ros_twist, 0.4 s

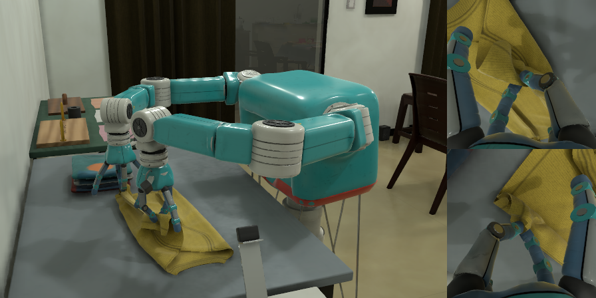R 537 -68 52, 0 1 -100, -5 100 1, 0, tips 0 -4 122, 76 0 122, 0 4 123, -75 0 122. L 505 197 78, 0 1 -100, 94 35 0, 0, tips 0 6 123, 75 0 122, 0 -7 123, -81 0 120. Base. Camera 713 1120 539, -35 -88 -31, -93 37 0

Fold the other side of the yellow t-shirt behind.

right_twist: {linear: {x: 0.058, y: 0.003, z: -0.006}, angular: {x: 0.00, y: 0.00, z: 0.00}}
right_gripper: {position: 0.000}
right_thumb: {thumb_x: 0.000, thumb_y: 0.000, thumb_z: 0.000}
right_index: {index_x: 0.000, index_y: 0.000, index_z: 0.000}
right_middle: {middle_x: 0.000, middle_y: 0.000, middle_z: 0.000}
right_ring: {ring_x: 0.000, ring_y: 0.000, ring_z: 0.000}
left_twist: {linear: {x: 0.082, y: 0.005, z: -0.005}, angular: {x: -0.01, y: 0.00, z: -0.39}}
left_gripper: {position: 0.000}
left_thumb: {thumb_x: 0.000, thumb_y: 0.000, thumb_z: 0.000}
left_index: {index_x: 0.000, index_y: 0.000, index_z: 0.000}
left_middle: {middle_x: 0.000, middle_y: 0.000, middle_z: 0.000}
left_ring: {ring_x: 0.000, ring_y: 0.000, ring_z: 0.000}
cmd_vel: {linear: {x: 0.000, y: 0.000}, angular: {z: 0.000}}
